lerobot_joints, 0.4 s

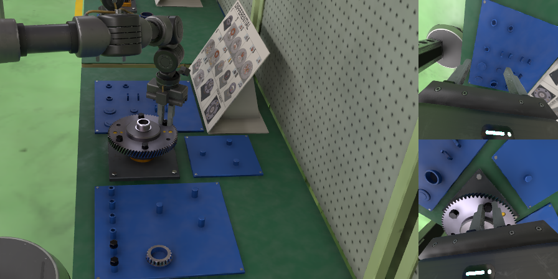R joints 90 -8 -111 57 -72 12 96, 584 0 100, 0 0 -100, 87 -49 0, 17. L joints 103 46 -113 124 -74 0 80, 431 300 160, 0 0 -100, 100 4 0, 75. Torso joints 780. Base. Camera 396 -1419 987, 19 81 -55, 98 -17 9
{"right_j1.pos": 90.4, "right_j2.pos": -7.8, "right_j3.pos": -111.3, "right_j4.pos": 57.2, "right_j5.pos": -71.9, "right_j6.pos": 11.7, "right_j7.pos": 96.3, "right_grip.pos": 16, "left_j1.pos": 103.2, "left_j2.pos": 45.6, "left_j3.pos": -112.9, "left_j4.pos": 124.4, "left_j5.pos": -73.9, "left_j6.pos": 0.3, "left_j7.pos": 79.5, "left_grip.pos": 68, "t1.pos": 780.4, "forward.pos": 0.0, "left.pos": 0.0, "turn_left.pos": 0.0}

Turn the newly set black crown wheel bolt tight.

{"right_j1.pos": 90.2, "right_j2.pos": -7.7, "right_j3.pos": -111.3, "right_j4.pos": 57.2, "right_j5.pos": -71.8, "right_j6.pos": 11.5, "right_j7.pos": 99.7, "right_grip.pos": 29, "left_j1.pos": 103.0, "left_j2.pos": 45.5, "left_j3.pos": -112.9, "left_j4.pos": 124.3, "left_j5.pos": -73.8, "left_j6.pos": 0.1, "left_j7.pos": 79.5, "left_grip.pos": 68, "t1.pos": 781.7, "forward.pos": 0.0, "left.pos": 0.0, "turn_left.pos": 0.0}
